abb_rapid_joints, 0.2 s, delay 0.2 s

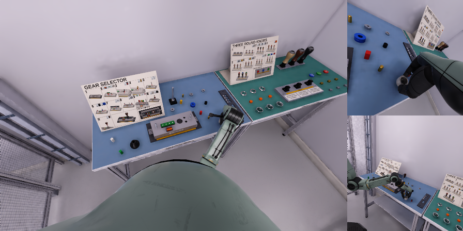R joints 28 16 96 7 -73 -10, 640 -249 889, 5 -2 -100, 95 -30 5, 16, tips 20 33 148, 20 81 150, 8 54 76, -14 51 68. Torso joints 681. Base. Camera 102 8 1651, 58 6 -82, 11 -99 0
MoveAbsJ [27.9,16.5,96.0,6.7,-72.9,-10.0], vmax, fine, tool0;
g_MoveTo 15.7;
Set_thumb [19.8,32.6,148.4];
Set_index [20.1,80.9,149.6];
Set_middle [8.0,53.9,76.5];
Set_ring [-13.5,50.5,68.1];
Set_torso [680.8];
Set_base [0.0,0.0,0.0];

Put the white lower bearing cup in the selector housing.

MoveAbsJ [27.9,16.4,95.7,6.8,-72.5,-10.0], vmax, fine, tool0;
g_MoveTo 0.5;
Set_thumb [21.4,47.1,144.4];
Set_index [22.2,67.1,146.3];
Set_middle [8.0,54.0,76.3];
Set_ring [-13.5,51.0,67.6];
Set_torso [721.5];
